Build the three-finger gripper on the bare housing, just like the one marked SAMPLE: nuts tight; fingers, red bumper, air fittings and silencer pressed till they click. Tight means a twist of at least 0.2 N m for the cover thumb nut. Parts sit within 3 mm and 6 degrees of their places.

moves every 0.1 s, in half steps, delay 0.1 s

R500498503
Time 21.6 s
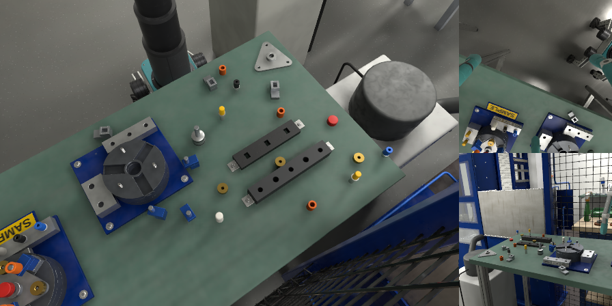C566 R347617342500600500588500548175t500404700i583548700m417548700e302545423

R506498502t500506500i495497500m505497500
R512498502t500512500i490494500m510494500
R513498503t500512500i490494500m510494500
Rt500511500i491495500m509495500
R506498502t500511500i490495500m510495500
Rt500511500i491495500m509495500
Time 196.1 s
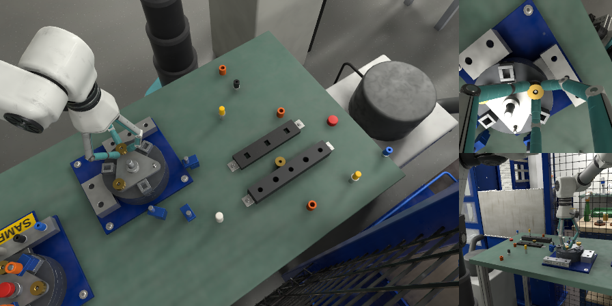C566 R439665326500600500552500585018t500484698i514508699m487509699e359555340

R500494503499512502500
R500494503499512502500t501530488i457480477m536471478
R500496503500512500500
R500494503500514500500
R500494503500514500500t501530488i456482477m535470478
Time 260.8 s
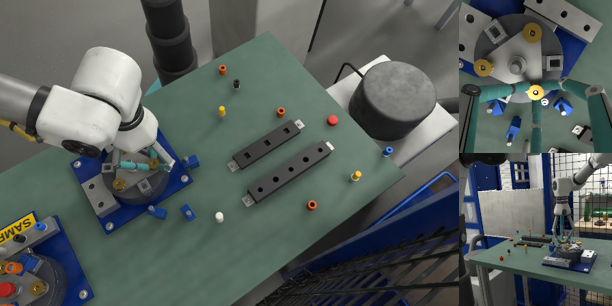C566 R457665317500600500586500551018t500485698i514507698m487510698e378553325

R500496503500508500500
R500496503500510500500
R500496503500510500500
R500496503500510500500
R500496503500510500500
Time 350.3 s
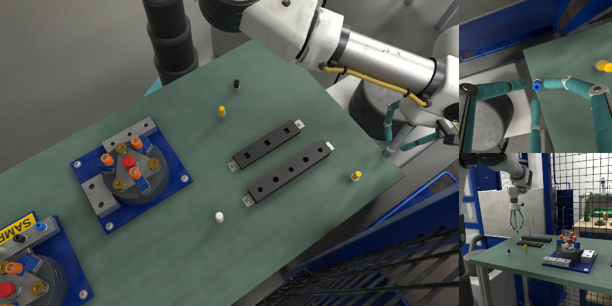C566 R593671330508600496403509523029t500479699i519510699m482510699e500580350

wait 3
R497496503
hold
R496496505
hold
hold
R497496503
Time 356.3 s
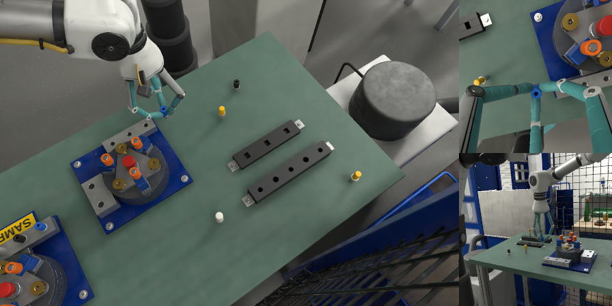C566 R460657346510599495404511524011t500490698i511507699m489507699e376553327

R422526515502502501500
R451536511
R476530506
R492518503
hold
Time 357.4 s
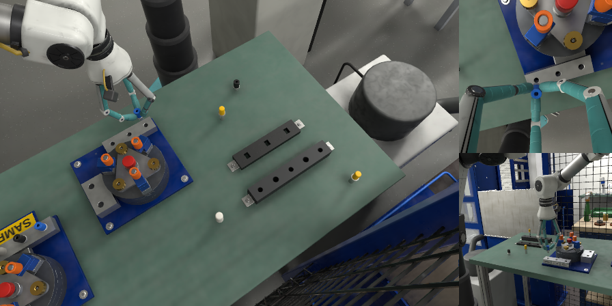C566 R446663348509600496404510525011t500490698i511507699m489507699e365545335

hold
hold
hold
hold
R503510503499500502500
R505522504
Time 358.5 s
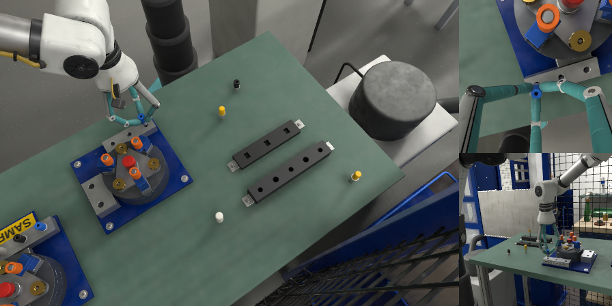C566 R447669347508600496404508525011t500490698i511507699m489507699e369548332

R500514503
R500514503
R500516503
hold
hold
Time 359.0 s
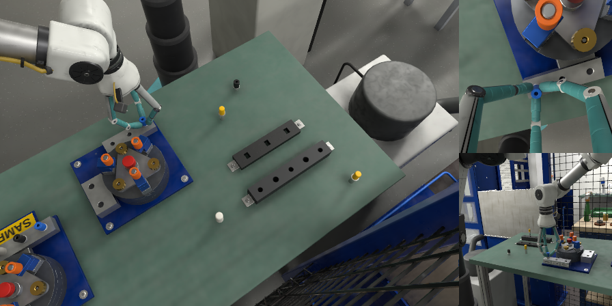C566 R447672347508600496404508525011t500490698i511507699m489507699e371550330

hold
hold
Rt500511496i483492493m518491493
Rt500523490i469484484m531483484
R500500503t500533484i457477474m543476474
R500506503i457476474m544476473
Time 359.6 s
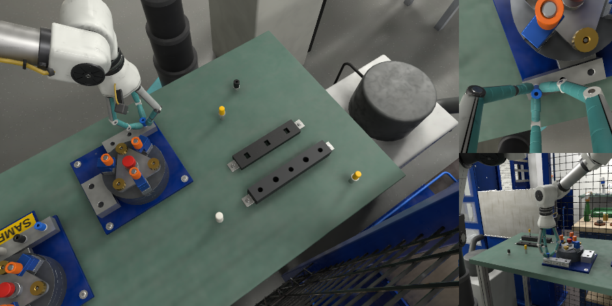C566 R447673347508600496404508525009t500491697i510507698m489507698e371550330

R500512503i457476474
R500516503m545476473
R500522503
R499526502m544477474
R499530502t500532485i458475475m542475475
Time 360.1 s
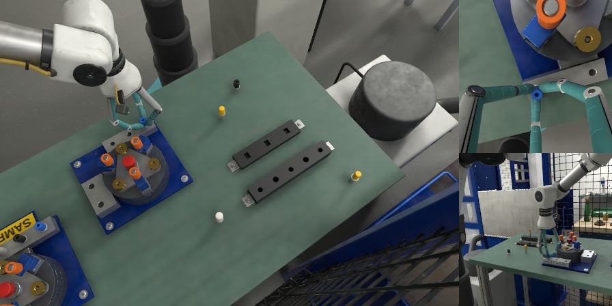C566 R448674347508600496404509525008t500492697i510507698m490506697e372551329

hold
hold
R499514502
R499504502
R499496502
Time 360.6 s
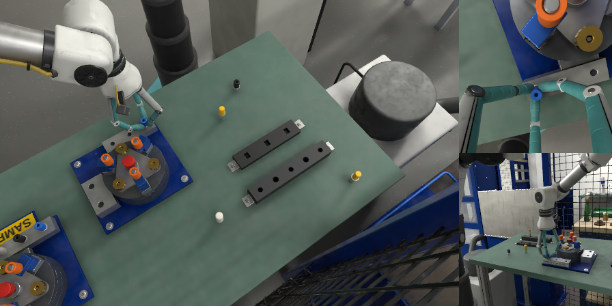C566 R448674348508600496404509525008t500491697i511505697m490505697e372551329

R499490502
R499488502
R497486503
hold
hold
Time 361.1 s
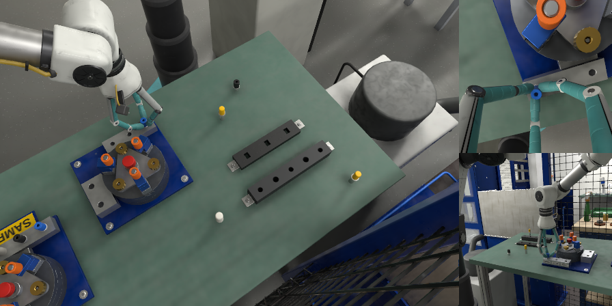C566 R448673347508600496404508525009t500491697i510506698m489506698e372551330

hold
R499490504t500525488i468481482m534481482
R499492504t500509497i488493496m512493496
R500494503t500499500i501500500m499500500
Rt500499500i501501500m499501500
Rt500499499i501501499m499501499
Rt500499499i501501499m499501499
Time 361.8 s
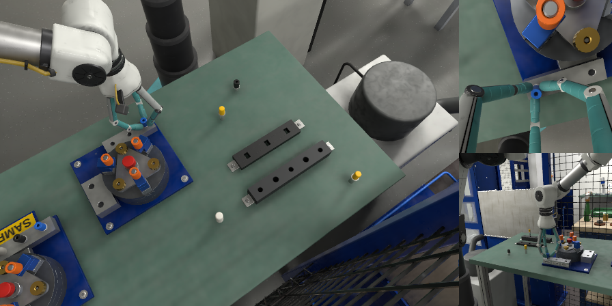C566 R448673347508600496404508525014t500489698i512507699m487507699e372550330

Rt500497500i503501500m498501500
Ri502501500m498501500
R499498504t500496501i502501501
Rt500496501i502501501m498501501
R498498506t500496501i502501501m498501501
Rt500497501
Rt500498501i501501500
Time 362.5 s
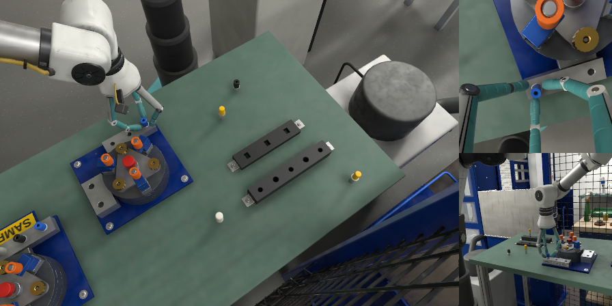C566 R447673348508600496404509525024t500482699i516509699m483509699e372550330

Rm499501500
Ri501501500
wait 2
R500480503
R503460503t500498500i501501500m499501500
R520440504499500502500
R543434508500498503500t500499500
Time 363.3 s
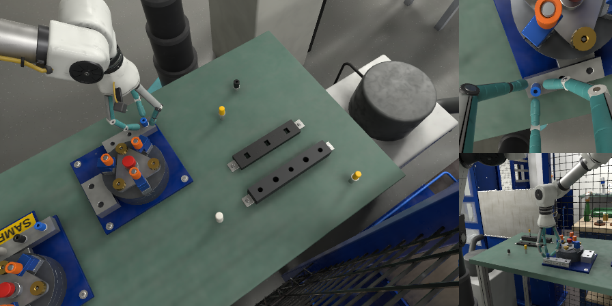C566 R447671348508600496404508525027t500480699i517510699m482510699e370549331

R576450512
R602470522502498504500
R617488539502498504500
R621498556502498504500
R615500575502498504500
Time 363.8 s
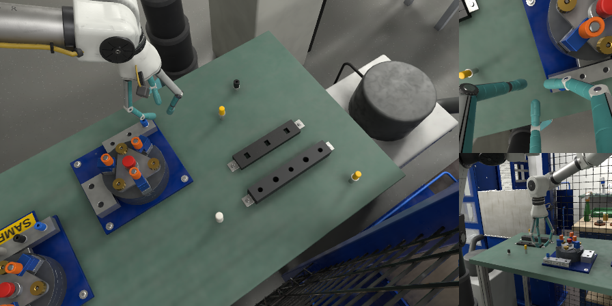C566 R461662350506600497403506524030t500479699i518511699m481511699e381556324

R610502586502498504500e652576451
R608502589502498504500
R608502587502496504500
R609502582
R607504575502498504500
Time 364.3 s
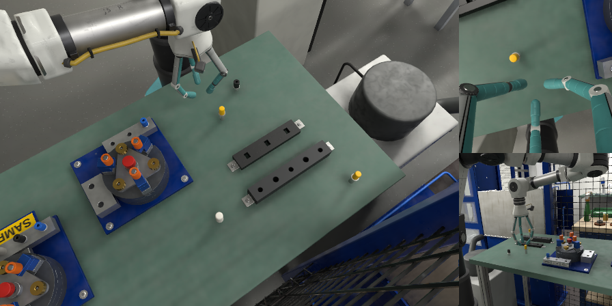C566 R483663366503600499403503523030t500479699i518511699m481511699e413573315

R597514565502498504500
R582526552
R555538534502498501500e561530512
R530544520e529520509
R511534509
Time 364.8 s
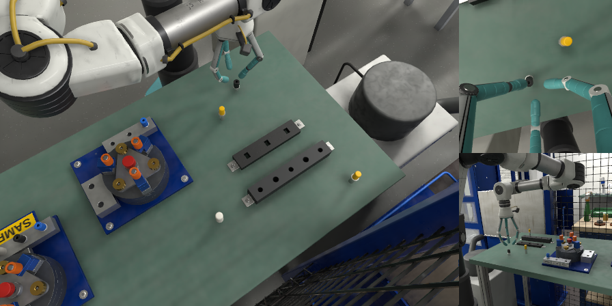C566 R501667378500600500402500521030t500479699i518511699m481511699e439583317

hold
hold
hold
hold
R500512503
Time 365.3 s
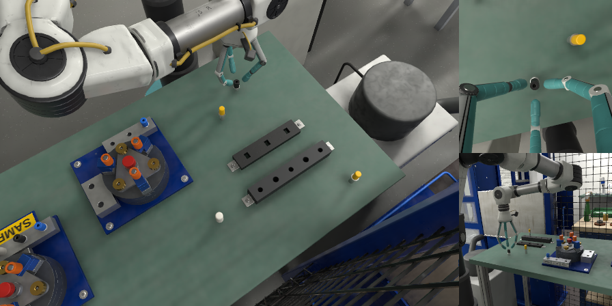C566 R503671379500600500402500521030t500479699i518511699m481511699e441585318

R503526503
R503536503
R502534504
R500524503
hold
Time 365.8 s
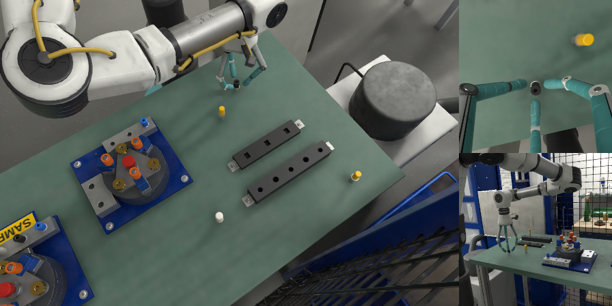C566 R503677379500600500402500521030t500479699i518511699m481511699e441587318

R499502502
Rt500503500i498499500m502499500
Rt500505500i496498500m506496500
Rt500505500i496498500m508495500
Rt500505500i496497500m504498500
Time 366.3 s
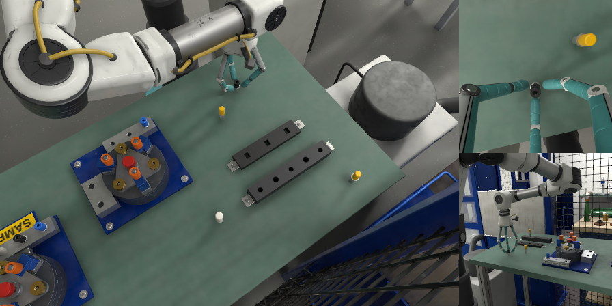C566 R503678379500600500402500521022t500483699i516509699m485509699e441588319

Rt500505500i496497500m503498500
hold
Rt500503499i497498499m504497499
Rt500506497i492495496m509495496
Rt500510496i487492494m514492494
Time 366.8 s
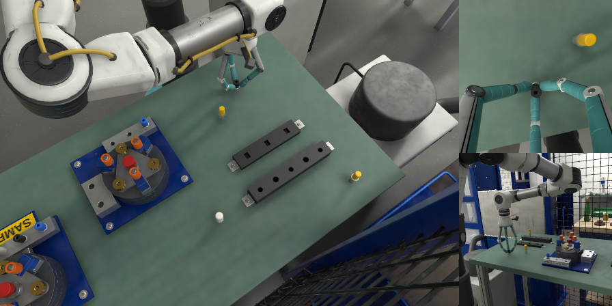C566 R503678379500600500402500521013t500488699i512507699m489506699e441588319

hold
hold
hold
R496478502
R490458497
R466444484
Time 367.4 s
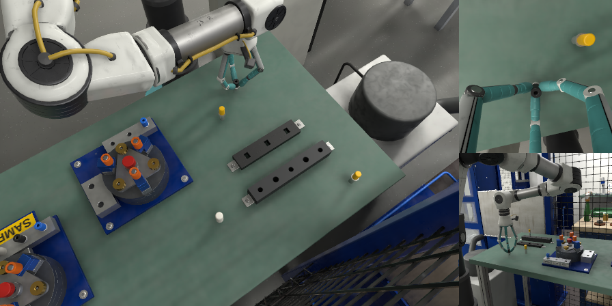C566 R503676379500600500402500521011t500489698i511506698m490506699e441587319

R439444469
R410452455
R390460441
R381466433
R377468429
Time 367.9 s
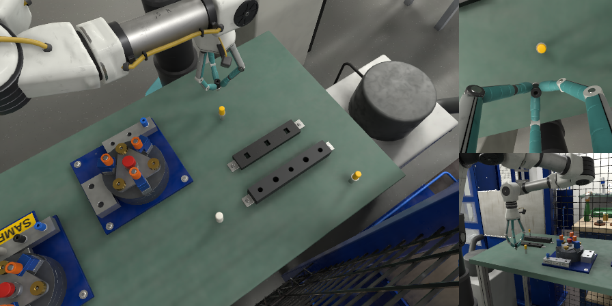C566 R489667370501600500402501521011t500489698i511506698m490506699e425579315

R376470426i488494495
R378470424
R378468427499502502500
R377468429
R374468435e342404586
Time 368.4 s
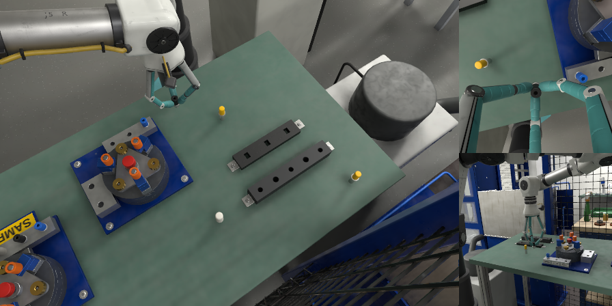C566 R465661355500600500402500521011t500489698i511506698m490505699e391562319

R376472439
R383482450
R396498461
R426520473
R456534486
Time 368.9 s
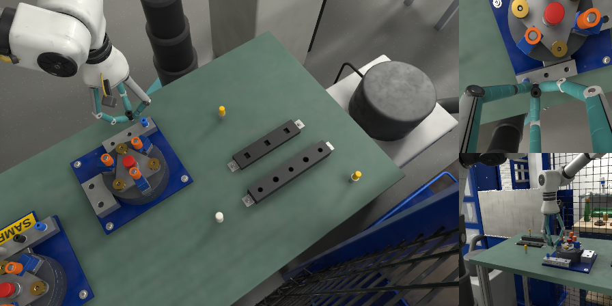C566 R442658343500600500402500522011t500489698i511506698m490505699e365545336

R481530494
R493518499
hold
hold
hold
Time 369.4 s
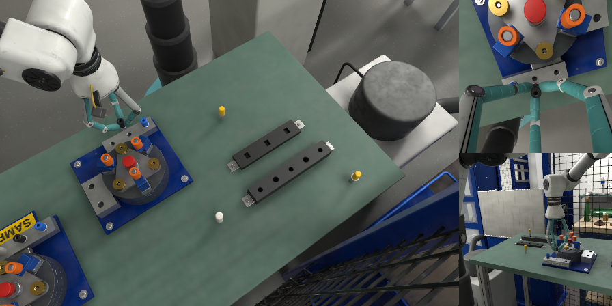C566 R437663342500600500402500522011t500489698i511506698m490505699e362543338

hold
hold
R503498503
R504498501
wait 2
Rt500508497i488494496m514494495
hold
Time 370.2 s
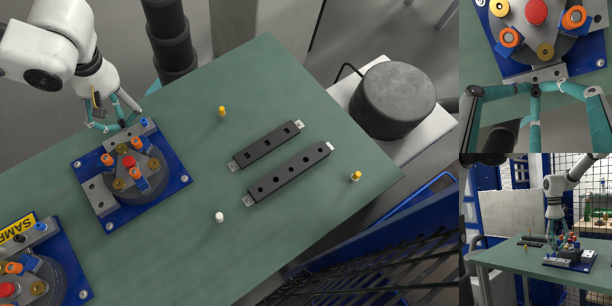C566 R438663341500600500402500522011t500489698i511506698m490505699e363543338

hold
R502510504
R502522504
R502532504
R502532501
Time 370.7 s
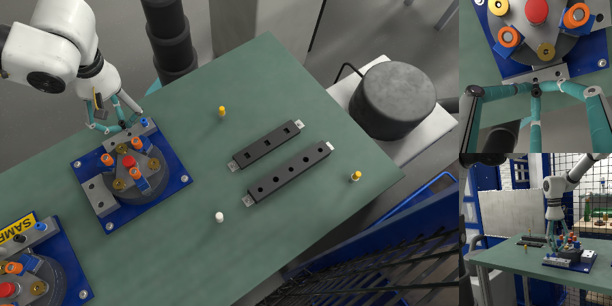C566 R438665341500600500402500522011t500489698i512506699m490506699e363544337

R500526503
R500520503
R500516503
R500514503
R500514503
